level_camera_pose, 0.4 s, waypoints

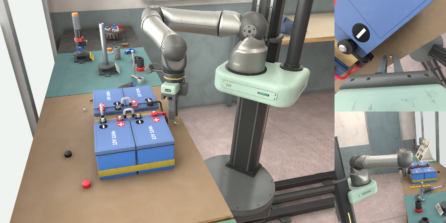R 17 493 840, -1 100 -7, 33 6 94, 16. Camera 1312, 0 50 87, 100 1 0
R504623460499600493533506594016

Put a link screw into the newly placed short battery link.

R504630460499600493533507594016
